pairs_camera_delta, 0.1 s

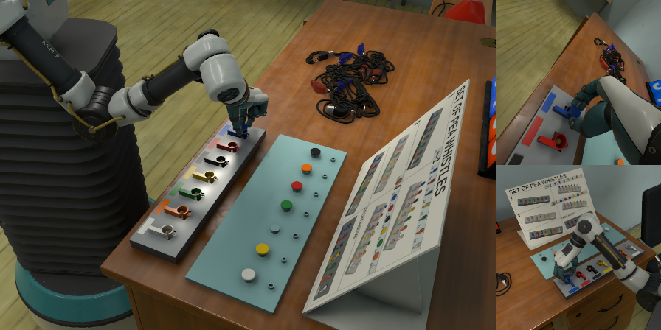R -12 -93 1078, 2 72 70, 42 -64 64, 18, tips 15 30 124, 23 63 125, 6 63 125, -10 41 61, -21 40 55. Camera 701, 0 -75 -66

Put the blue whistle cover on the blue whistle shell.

position x=+0 y=+1 z=+5 rotation rx=+0.1 ry=-0.4 rz=-0.3 grip=-14 thumb thumb_x=+0 thumb_y=+3 thumb_z=-1 index index_x=+0 index_y=-2 index_z=-1 middle middle_x=+0 middle_y=-2 middle_z=-1 ring ring_x=+0 ring_y=+0 ring_z=+0 little little_x=+0 little_y=+0 little_z=+0
